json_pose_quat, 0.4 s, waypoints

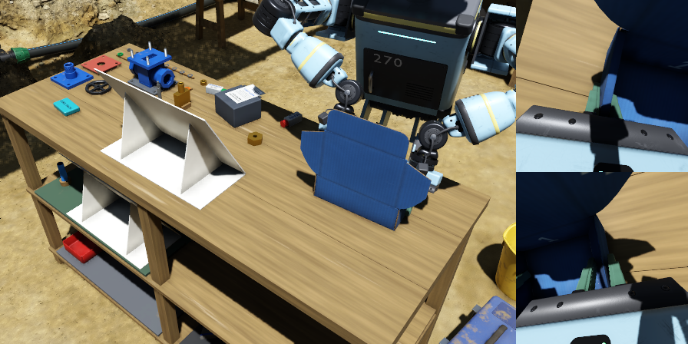R 542 -70 60, 46 1 -89, -14 -99 -8, 22. L 577 152 19, 44 -6 -90, -14 -99 0, 9. Base. Camera 1609 232 924, -69 -35 -63, -45 89 1
{"right": {"position": [0.542, -0.070, 0.060], "rotation": [0.024, -0.969, 0.076, -0.236], "gripper": 0.022}, "left": {"position": [0.577, 0.152, 0.019], "rotation": [0.014, 0.971, -0.067, 0.228], "gripper": 0.009}, "base": [0.000, 0.000, 0.000]}

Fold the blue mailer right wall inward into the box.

{"right": {"position": [0.546, -0.077, 0.033], "rotation": [-0.022, -0.970, 0.065, -0.235], "gripper": 0.007}, "left": {"position": [0.579, 0.153, 0.007], "rotation": [0.015, 0.969, -0.066, 0.240], "gripper": 0.000}, "base": [0.000, 0.001, 0.000]}
